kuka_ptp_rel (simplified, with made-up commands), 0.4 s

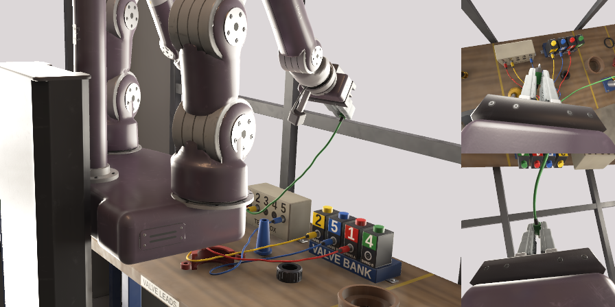R joints -18 -8 25 126 1 -20 1, 473 -52 419, 80 26 -55, -29 96 3, 14. L joints 34 1 29 111 70 35 66, 451 310 357, 60 -24 -76, -37 -93 0, 14. Torso joints 866. Base. Camera -495 -1008 631, 57 79 -23, 82 -58 3

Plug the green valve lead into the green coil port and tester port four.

R: PTP_REL {A1 -3.73, A2 11.20, A3 -2.20, A4 -0.19, A5 1.99, A6 6.97, A7 3.11}
R: GRIP(0.4)
L: PTP_REL {A1 -2.35, A2 0.48, A3 23.60, A4 -10.78, A5 32.06, A6 -6.12, A7 -26.02}
L: GRIP(0.4)
